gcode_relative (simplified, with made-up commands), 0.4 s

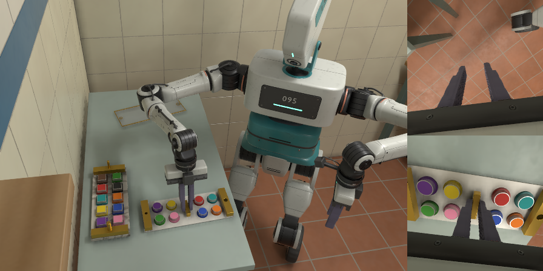R 494 -238 22, 14 9 -99, -55 84 0, 14. L 450 210 113, 0 0 -100, -100 3 0, 38. Base. Camera 1256 33 1014, -73 -22 -64, -32 94 5

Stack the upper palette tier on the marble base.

T1 G91 G1 X5.3 Y-21.3 Z29.6 A-0.1 B0.3 C-7.5 S0.0
